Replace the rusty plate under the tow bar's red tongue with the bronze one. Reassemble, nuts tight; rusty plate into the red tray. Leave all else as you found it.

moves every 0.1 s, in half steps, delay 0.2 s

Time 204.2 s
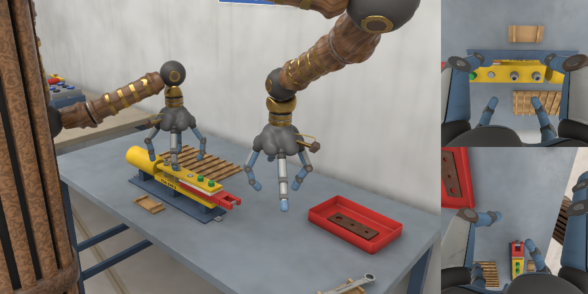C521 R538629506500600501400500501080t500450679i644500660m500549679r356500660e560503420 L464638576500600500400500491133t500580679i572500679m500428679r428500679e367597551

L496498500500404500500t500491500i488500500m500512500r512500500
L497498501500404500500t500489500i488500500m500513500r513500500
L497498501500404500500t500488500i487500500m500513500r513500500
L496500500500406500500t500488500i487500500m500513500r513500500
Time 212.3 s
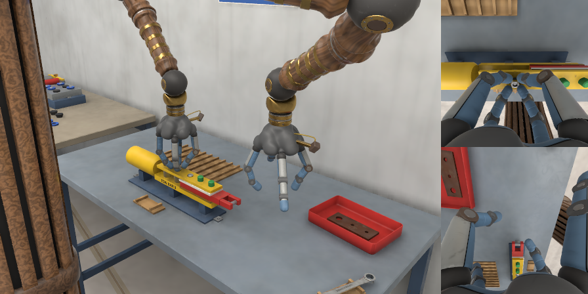C521 R538629506500600501400500501080t500450679i644500660m500549679r356500660e560503420 L464645576500600500600500509025t500522678i520500678m499478679r477501679e415504635

L498498499500394500500
L498500499501394498500
L497502501501394498500
L496500500500394500500e448566485
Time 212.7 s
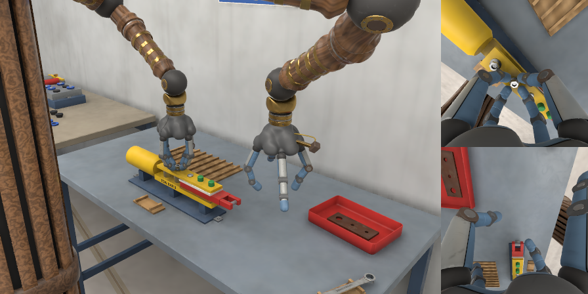C521 R538629506500600501400500501080t500450679i644500660m500549679r356500660e560503420 L464645576499600500561501579026t500522678i523499679m500477679r476500679e401518637

L496500500500392500500
L497500501502392501500
L498500499502394501500
L498500499501394498500
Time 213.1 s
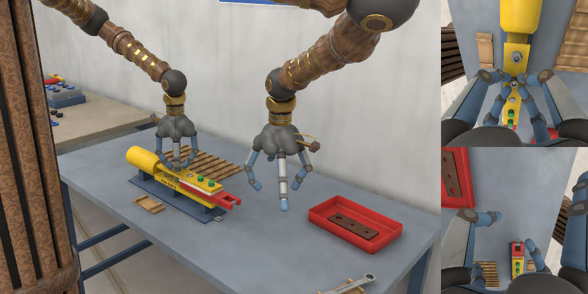C521 R538629506500600501400500501080t500450679i644500660m500549679r356500660e560503420 L464645576500600500482500598026t500522678i523499679m500477679r476500679e387534634

L498500499501394498500e454572461
L496500500500394500500
L496500500502394501500
L498500499503394499500
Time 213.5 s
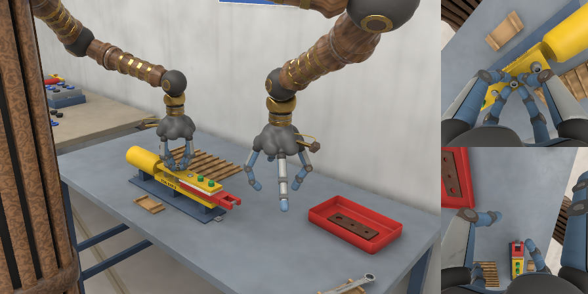C521 R538629506500600501400500501080t500450679i644500660m500549679r356500660e560503420 L464645576500600499416500554026t500522678i523500679m500477679r476500679e376551626

L498500499503394499500
L498498499500394500500e473568428
L498498499500394500500
L497500501502394501500
